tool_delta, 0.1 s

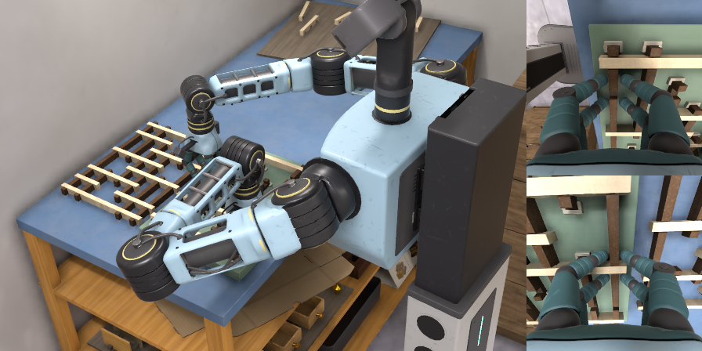R -192 1069 1437, 0 100 0, -81 0 59, 15, tips 19 -15 130, 19 16 130, -19 16 130, -19 -15 131. L -89 1070 1201, 0 100 1, -82 -1 58, 15, tips 19 15 131, 19 -16 131, -19 -16 131, -19 15 130. Base. Camera 1911, -3 60 80, 100 6 0

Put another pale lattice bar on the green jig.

R500500498500500500503t500498500i500501500m500500500r500497500 L500500497500500500503t500502500i500500500m500498500r500502500 B500500500
